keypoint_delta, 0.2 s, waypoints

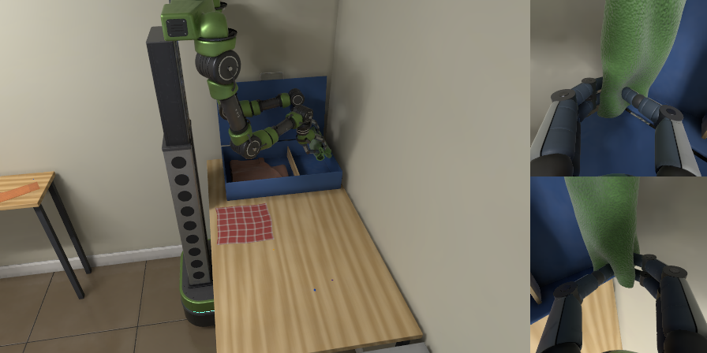R 261 983 1580, 66 73 16, 72 -68 12, 15, tips 0 -13 141, 12 21 147, -12 19 147. L 249 987 1753, 68 73 5, -72 68 -11, 15, tips 0 11 141, 12 -20 147, -12 -21 147. Base. Camera 1963, -1 59 81, 100 1 0

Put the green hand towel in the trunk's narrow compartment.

R500500502510490502490510498t500517493i500479491m500480492 L500500502511490502489510498t500484493i500521491m500522491 B500501500
